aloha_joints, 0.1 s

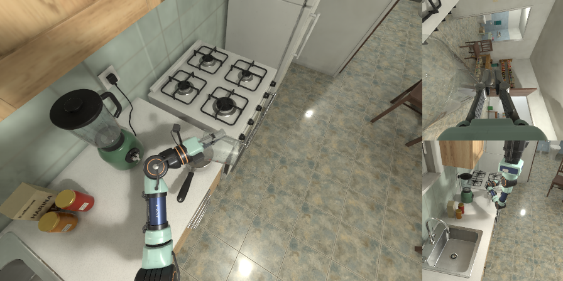R joints -46 8 99 -77 -66 -17, 493 209 1171, 95 -30 -8, 5 -9 99, 8. Torso joints 518. Base. Camera 248 41 1701, 35 30 -89, 65 -76 0
[-0.798, 0.148, 1.720, -1.345, -1.153, -0.292, 0.09, 0.518, 0.000, 0.000, 0.000]

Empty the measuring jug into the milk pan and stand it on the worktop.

[-0.791, 0.132, 1.838, -1.159, -1.196, -0.363, 0.00, 0.519, 0.000, 0.000, 0.000]
